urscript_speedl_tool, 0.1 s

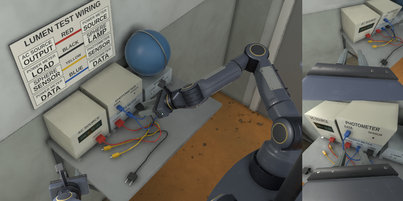R -29 1014 884, -79 58 21, 25 -1 97, 42. L -264 978 566, -19 57 80, 97 0 24, 31. Base. Camera 1138, 0 74 68, 100 0 0

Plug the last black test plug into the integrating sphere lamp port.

speedl(in_tool([-0.006, -0.149, -0.016, 0.60, 0.00, -0.43]), a=5) # right
rq_move(158) # right
speedl(in_tool([0.000, 0.000, 0.000, 0.00, 0.00, 0.00]), a=5) # left
rq_move(183) # left
set_base([0.000, 0.000, 0.00])
